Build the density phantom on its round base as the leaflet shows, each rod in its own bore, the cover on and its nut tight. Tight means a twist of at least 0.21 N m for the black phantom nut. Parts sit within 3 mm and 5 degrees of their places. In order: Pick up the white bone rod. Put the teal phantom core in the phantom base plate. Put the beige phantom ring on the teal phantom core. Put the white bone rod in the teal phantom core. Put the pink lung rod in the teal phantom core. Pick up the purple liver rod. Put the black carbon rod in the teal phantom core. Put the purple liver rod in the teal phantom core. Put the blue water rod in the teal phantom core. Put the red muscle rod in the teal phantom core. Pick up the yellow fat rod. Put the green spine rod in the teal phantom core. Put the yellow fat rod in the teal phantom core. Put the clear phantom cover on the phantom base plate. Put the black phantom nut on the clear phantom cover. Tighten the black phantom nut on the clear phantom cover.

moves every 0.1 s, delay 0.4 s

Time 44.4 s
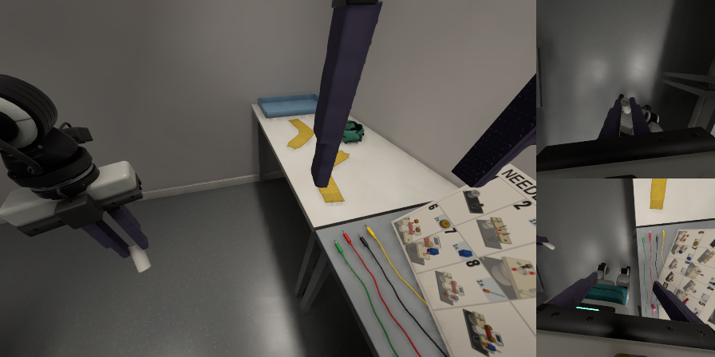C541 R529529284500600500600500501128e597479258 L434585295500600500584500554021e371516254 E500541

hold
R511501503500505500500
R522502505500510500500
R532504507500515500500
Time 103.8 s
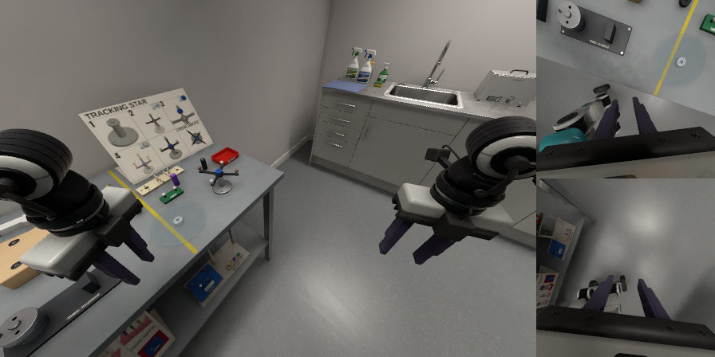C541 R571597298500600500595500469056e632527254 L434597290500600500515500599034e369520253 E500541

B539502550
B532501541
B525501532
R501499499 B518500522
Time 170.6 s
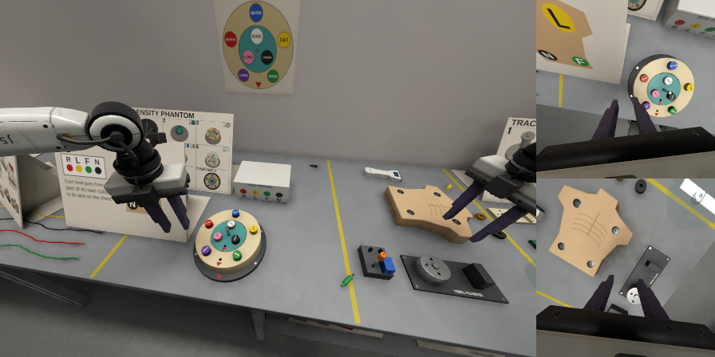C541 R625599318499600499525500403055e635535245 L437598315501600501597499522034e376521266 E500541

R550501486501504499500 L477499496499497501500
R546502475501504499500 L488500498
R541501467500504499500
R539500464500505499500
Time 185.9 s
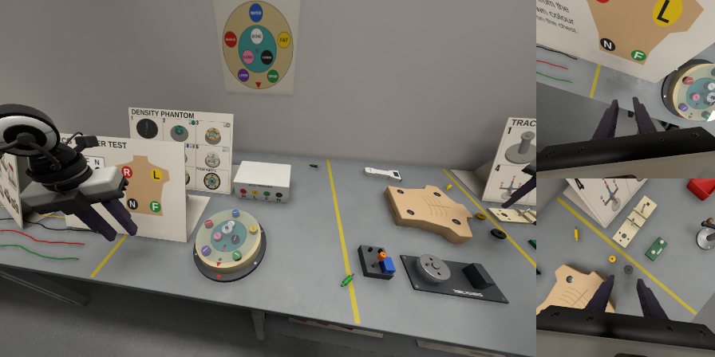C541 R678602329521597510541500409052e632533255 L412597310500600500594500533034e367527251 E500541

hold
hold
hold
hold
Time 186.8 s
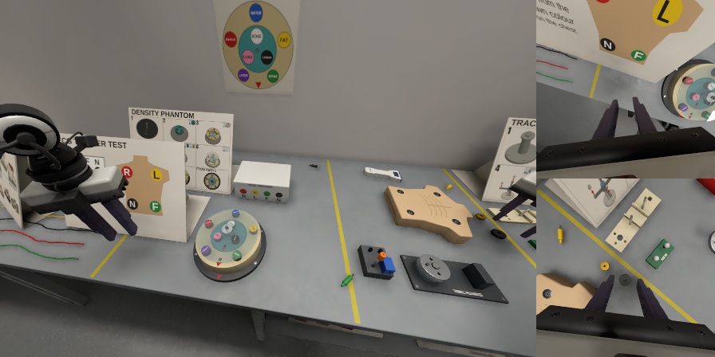C541 R681616330522597510541500409052e631538258 L412597310500600500594500533034e367527251 E500541

R500512500
R500507500
R500502500
hold
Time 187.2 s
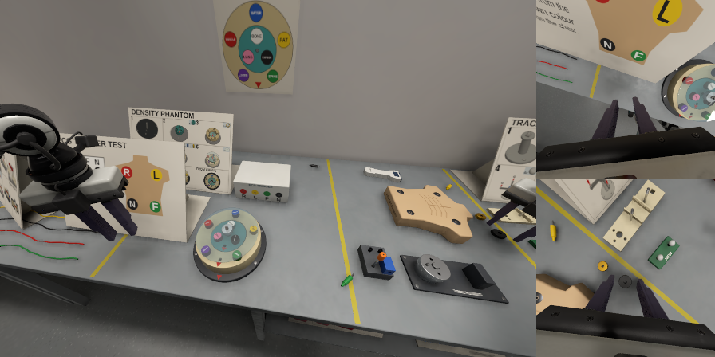C541 R681624330522597510541500409052e630541260 L412597310500600500594500533034e367527251 E500541

hold
hold
R500500500500500500466
hold
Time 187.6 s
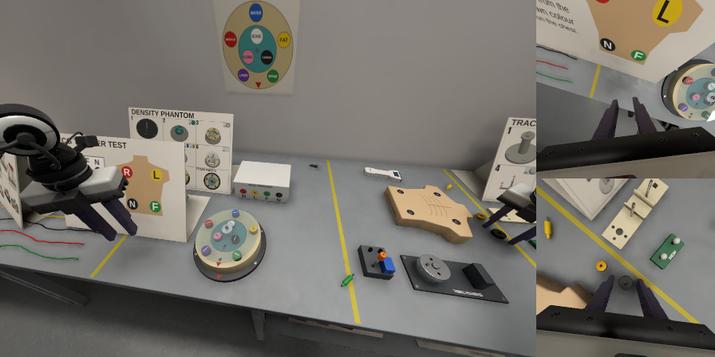C541 R681626330522597510541500409052e630541261 L412597310500600500594500533034e367527251 E500541

hold
hold
hold
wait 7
R500486500
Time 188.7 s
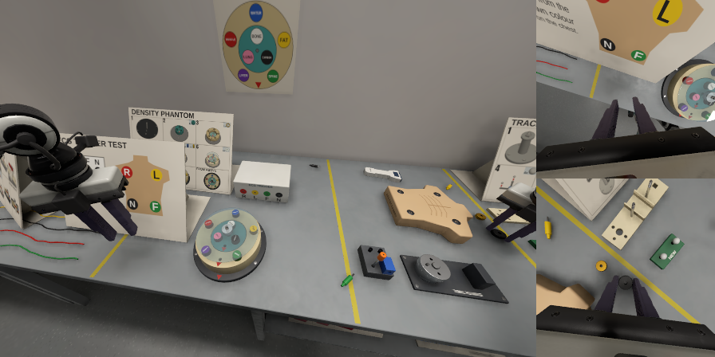C541 R681626330522597510541500409031e630541261 L412597310500600500594500533034e367527251 E500541

R500471500
R500458500
R498452500499499500500
R489453500499497500500
R477459500500494500500
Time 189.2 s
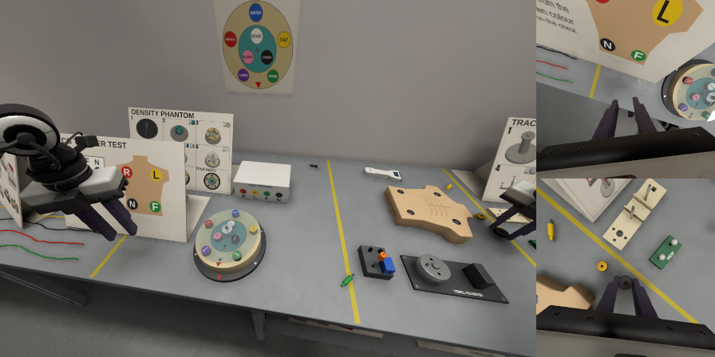C541 R681620330522597510541500409030e630539259 L412597310500600500594500533034e367527251 E500541

R463474499500490500500
R452489498499487500500
R446497499499486500500
R444500499500486501500
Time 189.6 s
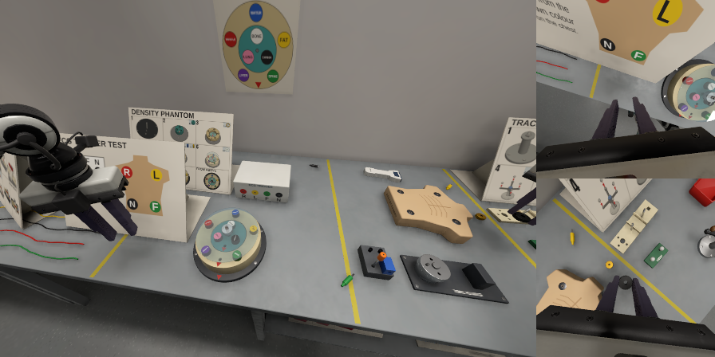C541 R676601330522597511545500411030e633533253 L412597310500600500594500533034e367527251 E500541

R444502499500486502500e502499489
R445502498499485502500
R444501499499485501500
R444501499499485501500
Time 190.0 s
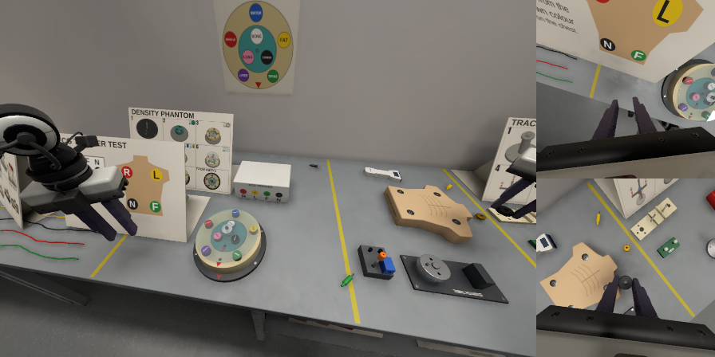C541 R654597329520597516562499422030e636534244 L412597310500600500594500533034e367527251 E500541

R444501499499486501500
R444501498500486501500
R445501498500485501500
R445501498500485501500
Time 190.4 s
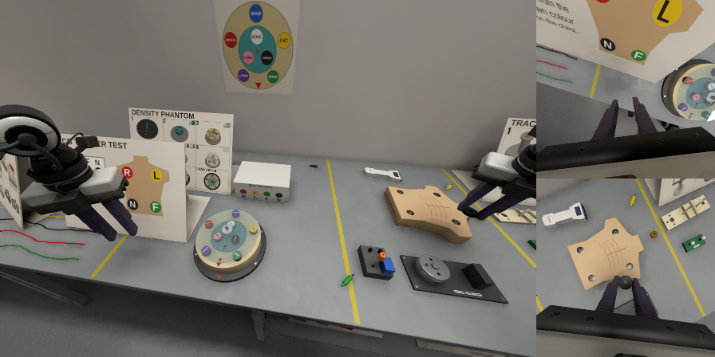C541 R630598329516597519578499437030e636534242 L412598310500600500594500533034e367527251 E500541

R445501499499486501500e494490518
R445500499499486501500
R445499498500486501500
R445500498500485501500
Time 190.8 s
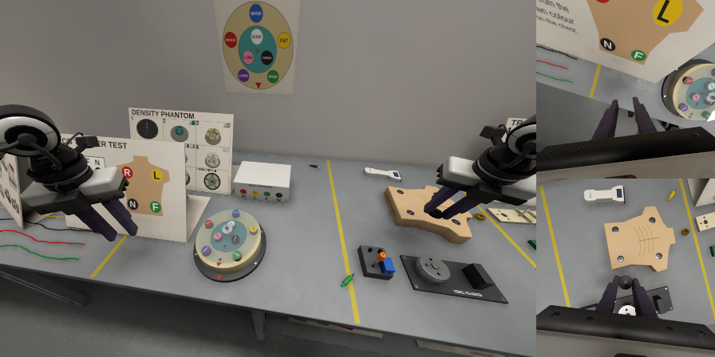C541 R606598328512597522589500455030e635533247 L412598310500600500594500533034e367527251 E500541

R445500498500485501500
R445500498500485501500e483488529
R445501498500486501500
R446500498500486500500
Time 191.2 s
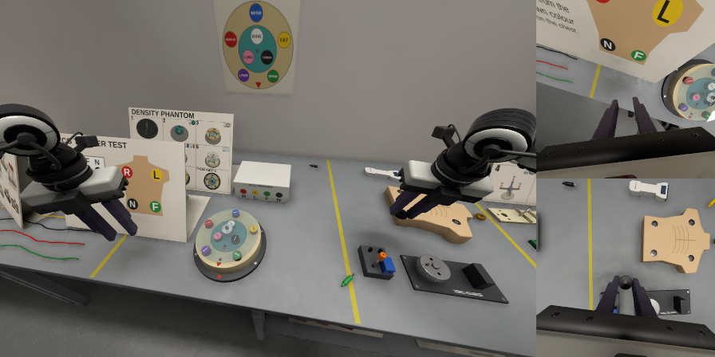C541 R583598327506597524597500475030e630528257 L412597310500600500594500533034e367527251 E500541

R445500498500486500500
R445499498500485501500
R445500498500485501500e469493530
R445500498500486501500e467490528
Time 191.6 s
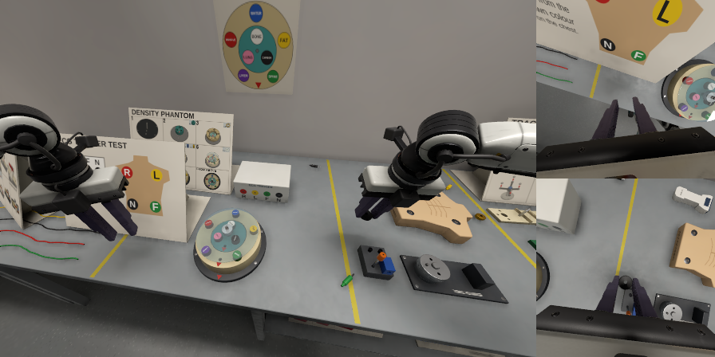C541 R559598326501597524600499497030e622524271 L412597310500600500594500533034e367527251 E500541

R446500498500486501500
R446500498500485501500
R446500498500486501500
R445500498500486501500
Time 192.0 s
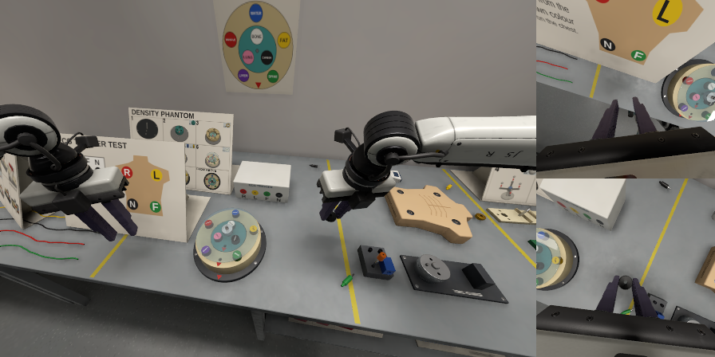C541 R534598325496597524598500519030e607520285 L412597310500600500594500533034e367527251 E500541

R445499497500486500500
R446500497501485500500e456499515
R446500497501485501500e456501512
R446499498500486501500e457503509
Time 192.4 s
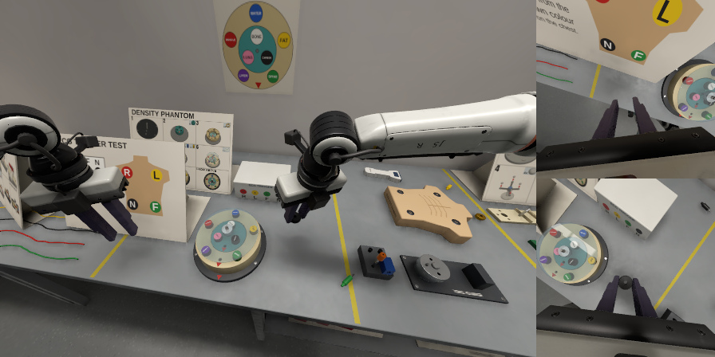C541 R511598324491597522592500539030e590520295 L412597310500600500594500533034e367527251 E500541

R448500498500487501500
R452502498500488501500
R465505498501491501500
R480508499501494501500
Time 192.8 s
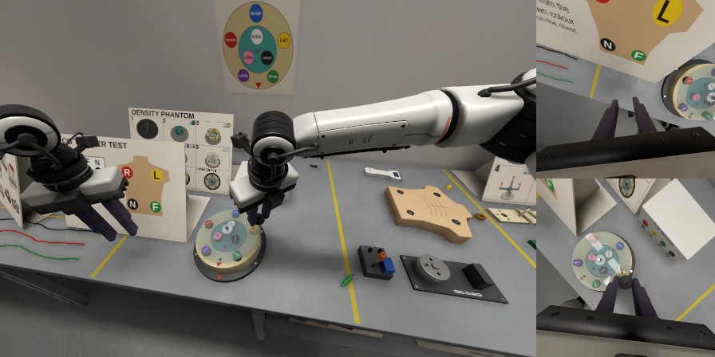C541 R487598323486597519581500558030e570520301 L412597310500600500594500533034e367527251 E500541

R492506500
hold
hold
R501500500
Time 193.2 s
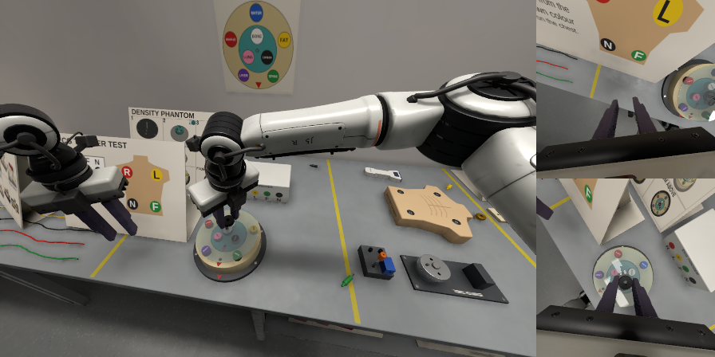C541 R471600321483597517572500569030e557523302 L412597310500600500594500533034e367527251 E500541

hold
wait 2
R500504500
R501507501
R501507501
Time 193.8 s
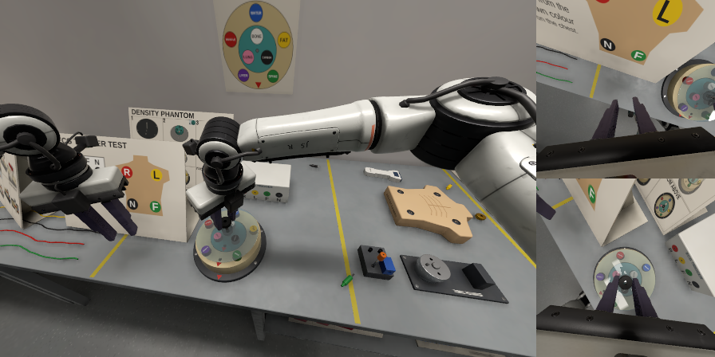C541 R471600322483597517572500570030e556524302 L412597310500600500594500533034e367527251 E500541

R500506500
R500506500
R500505500
R501504500
hold
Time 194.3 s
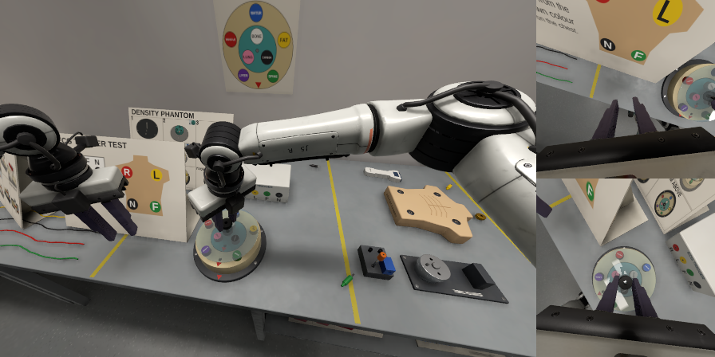C541 R471603322483597517572500570030e556525302 L412597310500600500594500533034e367527251 E500541

hold
R500500500500500500500
hold
hold
hold
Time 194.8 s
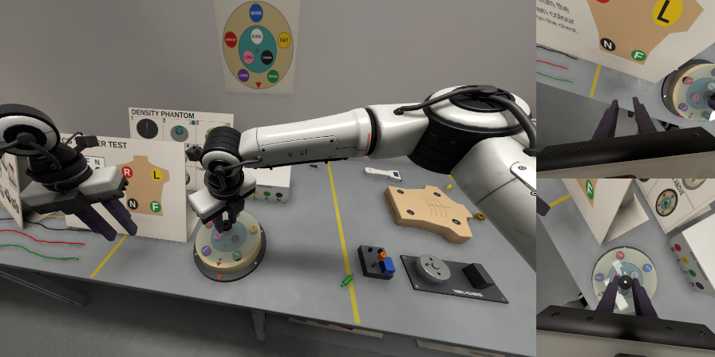C541 R471604322482597517572501570030e556526302 L412597310500600500594500533034e367527251 E500541

R500500500500500500514
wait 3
R500501500499500499500
R501502500496500496500
R501502500493500492500
R500501500491500490500
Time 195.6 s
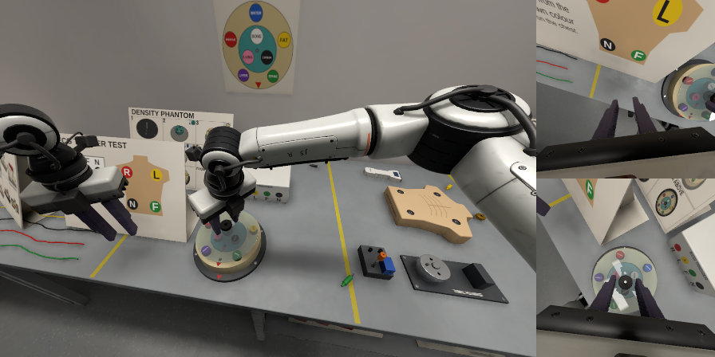C541 R471604322482597517572501570044e556526302 L412597310500600500594500533034e367527251 E500541

R499500500490500491500
R500500499492500493500
R500500499495500495500
hold
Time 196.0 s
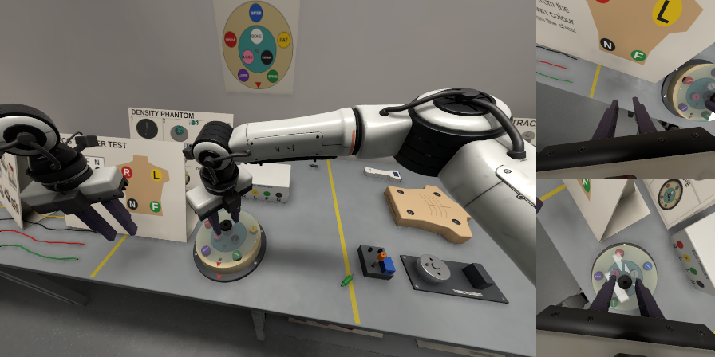C541 R471605322492599508572500570044e549527302 L412597310500600500594500533034e367527251 E500541

hold
hold
R500500501500487500497
R500501500500476500500
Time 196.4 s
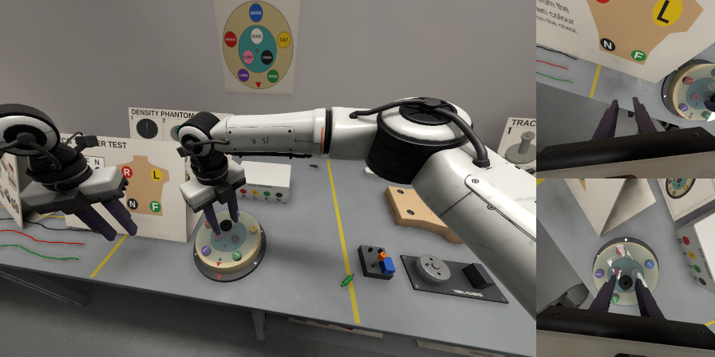C541 R471605322500600499572500570044e543529301 L412597310500600500594500533034e367527251 E500541

R500501500500482500500
R500500500501493500486
R500500500
hold
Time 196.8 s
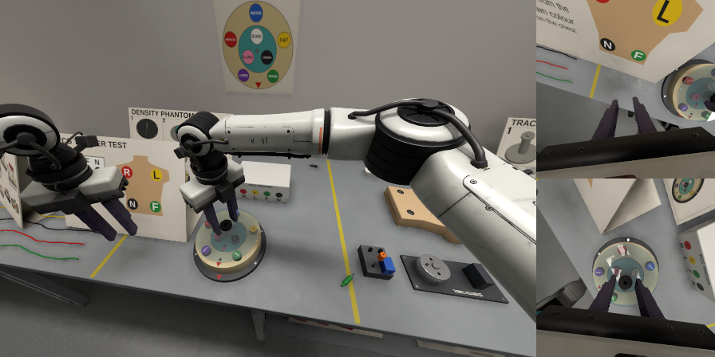C541 R471605322500600499558500581041e543529301 L412597310500600500594500533034e367527251 E500541

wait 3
R500500500500522500500
R500500500500545500500
R500500500500553500500
R500500500500553500500
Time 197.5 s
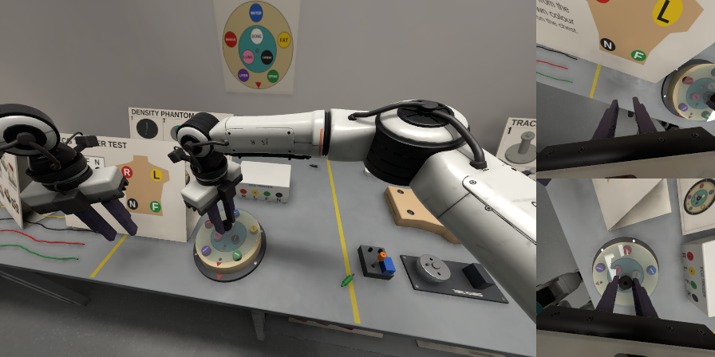C541 R471605322500600500553500585031e543529301 L412597310500600500594500533034e367527251 E500541

R500500500500553500500e498494499
R500500500500553500500
R500500500500553500500
R500500500500553500500
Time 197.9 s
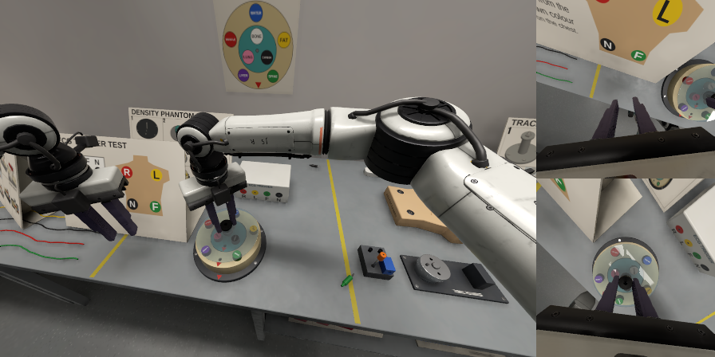C541 R471605322500600500593500538031e542528301 L412597310500600500594500533034e367527251 E500541

R499500500500553500500e497493498
R499500500500553500500
R499500500500553500500
R499500500500553500500
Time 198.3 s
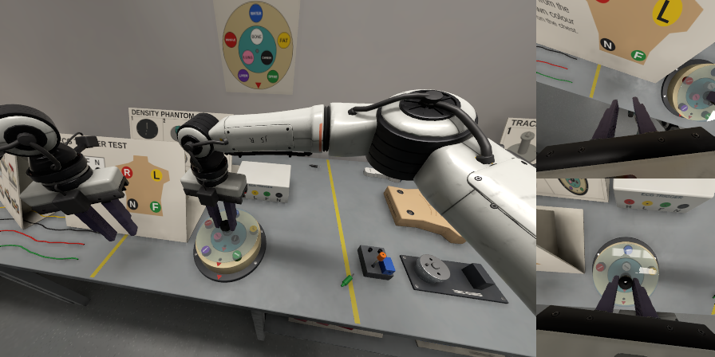C541 R471605322500600500592500460031e542526300 L412597310500600500594500533034e367527251 E500541

R499500500500553500500
R499500500500553500500e497491497
R499499501500553500500
R499499501500553500500
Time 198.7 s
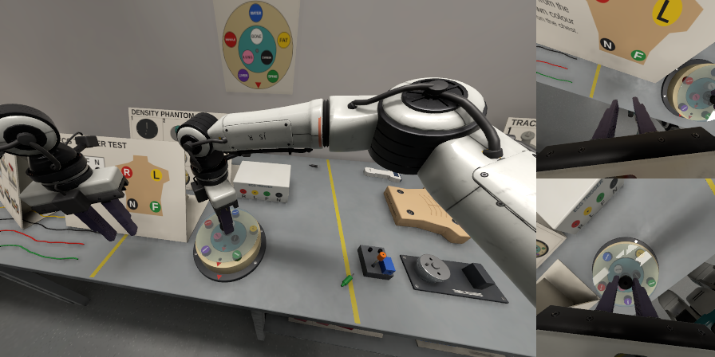C541 R471605321500600500535500406031e541523300 L412597310500600500594500533034e367527251 E500541

R499499501501553500500
R499499501501553500500
R499499501501553500500e496488495
R499499501501554500500
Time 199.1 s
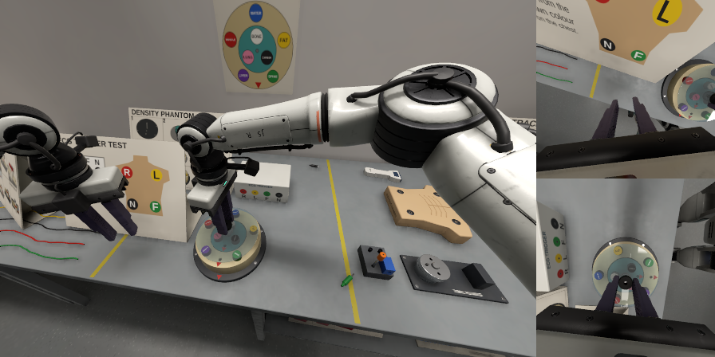C541 R471605321501600499458499409031e540520298 L412597310500600500594500533034e367527251 E500541

R499499501501554500500
R499499501501553500500
R500499501500553500500
R500499501500553500500e498497498
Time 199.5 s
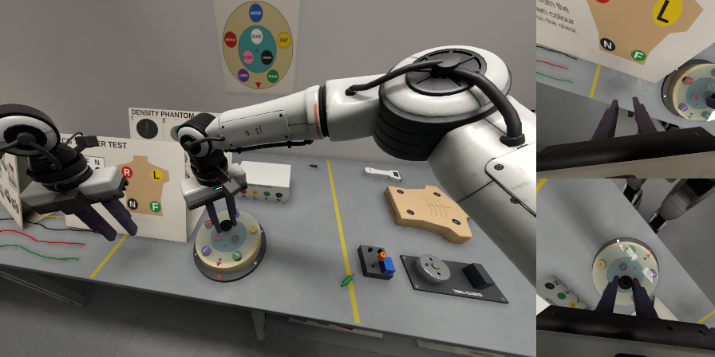C541 R471605321500600499406500467031e538515297 L412597310500600500594500533034e367527251 E500541

R500499501500553499500e500502500
R500499501500553499500e500501500
R500499501500553500500
R500499501500549500500
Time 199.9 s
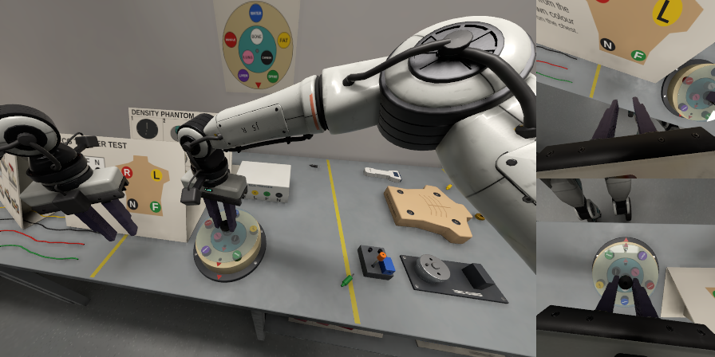C541 R471605321500600499411500545031e537513295 L412597310500600500594500533034e367527251 E500541

R500499501500531499500
hold
R500499501500502500500
hold
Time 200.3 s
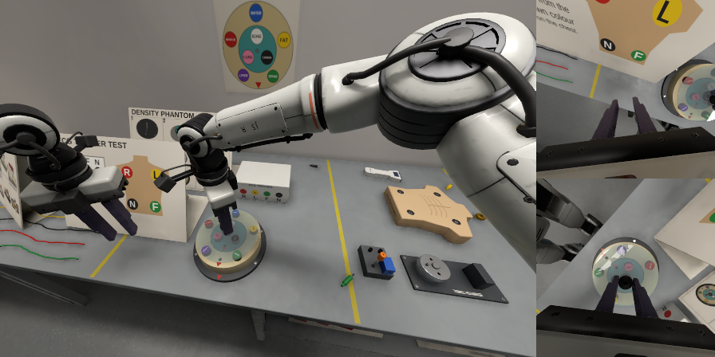C541 R471605321499600500469500595031e536511294 L412597310500600500594500533034e367527251 E500541

hold
R500499501500500500510
hold
hold
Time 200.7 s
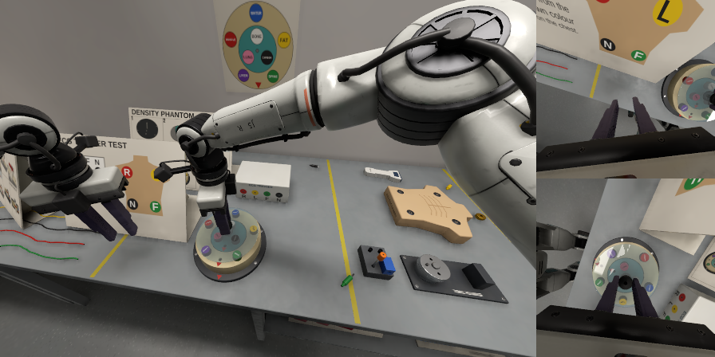C541 R471605321500600500487500599031e535511294 L412597310500600500594500533034e367527251 E500541

hold
R500500499500496500500
R500500499500478500500
R500501499500459500500
R501501500500450500500
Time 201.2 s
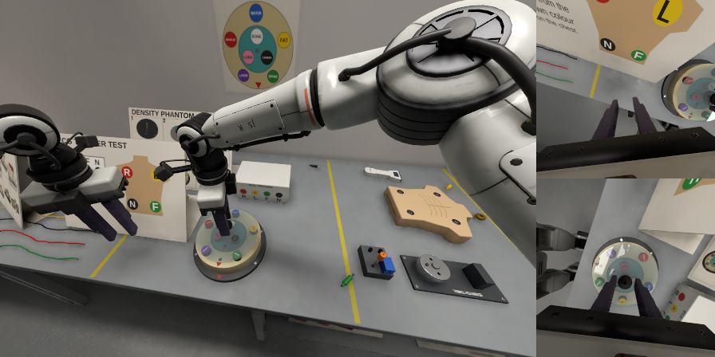C541 R471605322500600500488500599041e535511294 L412597310500600500594500533034e367527251 E500541

R500501500500448500500
R500500500500448500500
R500500500500449500500
R500500499500449500500
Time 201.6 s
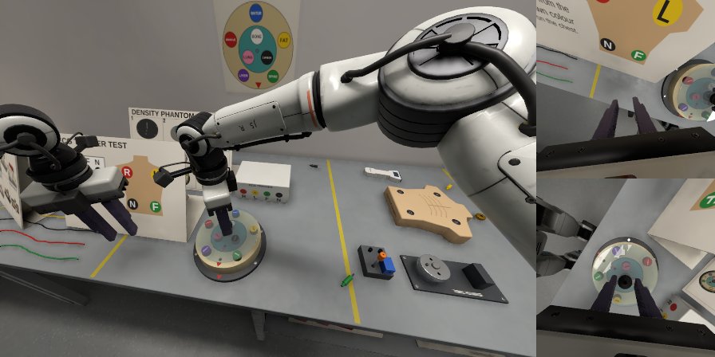C541 R471605321500600500449500586041e537513296 L412597310500600500594500533034e367527251 E500541

R500500500500448500500
R500500500500448500500
R500501500500448500500
R500501500500448500500
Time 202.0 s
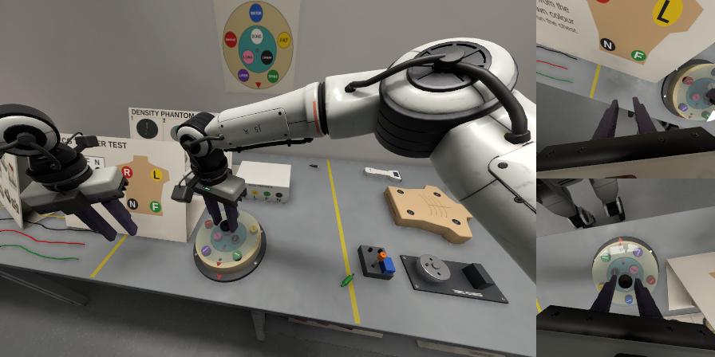C541 R471605322500600500403500525041e539518298 L412597310500600500594500533034e367527251 E500541

R500500500500448500500
R500500500500449500500
R500500500500449500500
R500500500500448500500
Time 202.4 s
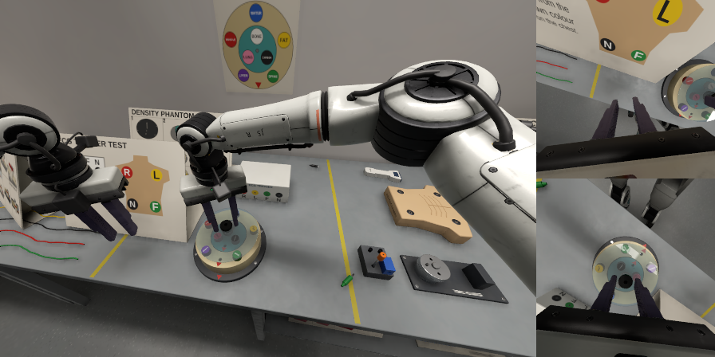C541 R471605321500600500414500449041e541521299 L412597310500600500594500533034e367527251 E500541

R500500500499448500500
R500500500500448500500
R500500500500449500500e500504501
R500501500500449500500
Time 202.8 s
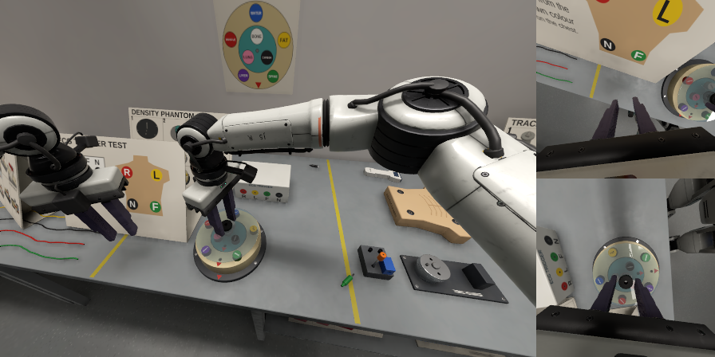C541 R471605322500600500474500403041e542525300 L412597310500600500594500533034e367527251 E500541

R500500500500448500500
R500500500500448500500
R500500500500448500500
R500501499500448500500
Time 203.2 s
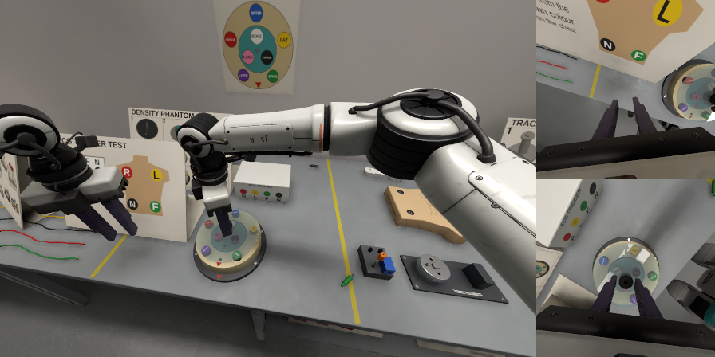C541 R471605322500600500550500413041e542527301 L412597310500600500594500533034e367527251 E500541

R500500500500448500500
R500500500500448500500
R500500500500449500500
R500500500500449500500
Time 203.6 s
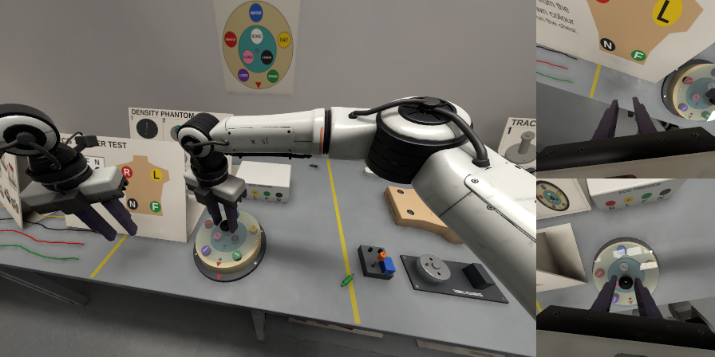C541 R471605322500600500596500474041e543529301 L412597310500600500594500533034e367527251 E500541

R500500500500452499500e498499499
R500500500500470499500
R500500500500489500500
hold
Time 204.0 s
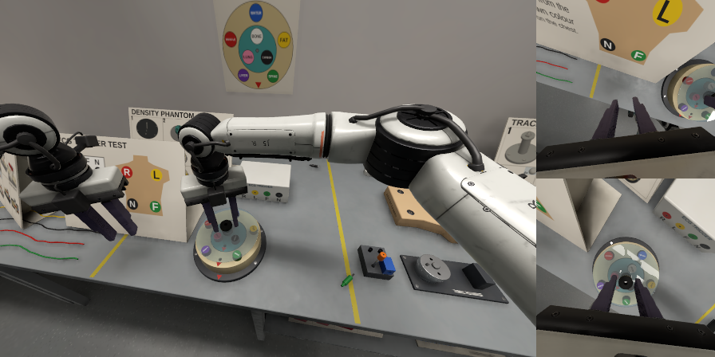C541 R471605322499600500587501549041e543531301 L412597310500600500594500533034e367527251 E500541

R500500500500500500486
hold
hold
hold
